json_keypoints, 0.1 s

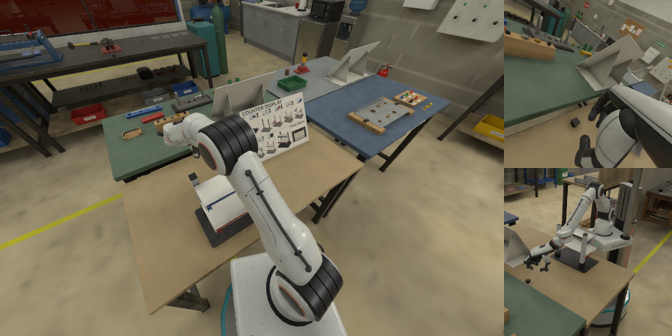R 759 263 84, 12 -1 -99, 82 -56 11, 21, tips 24 37 155, 24 96 157, 9 62 105, -14 57 93, -30 56 84. Base. Head -11 49. Camera 18 143 756, 64 -13 -76, -20 -98 0
{"arm": {"points": [744.2, 264.6, 203.1, 742.2, 274.6, 81.8, 775.6, 251.8, 86.2], "thumb": [24.5, 37.1, 155.1], "index": [24.1, 96.1, 156.8], "middle": [8.9, 62.0, 105.3], "ring": [-13.9, 56.8, 93.4], "little": [-30.2, 55.6, 84.5]}, "base": [0.0, 0.0, 0.000], "head": [-0.198, 0.860]}

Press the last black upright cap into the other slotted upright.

{"arm": {"points": [765.5, 257.8, 180.8, 764.9, 272.5, 60.0, 792.4, 242.6, 63.1], "thumb": [24.5, 36.9, 155.2], "index": [24.1, 96.1, 156.7], "middle": [8.8, 62.3, 105.0], "ring": [-14.0, 56.3, 93.5], "little": [-29.9, 55.6, 84.5]}, "base": [-0.2, 0.1, 0.000]}
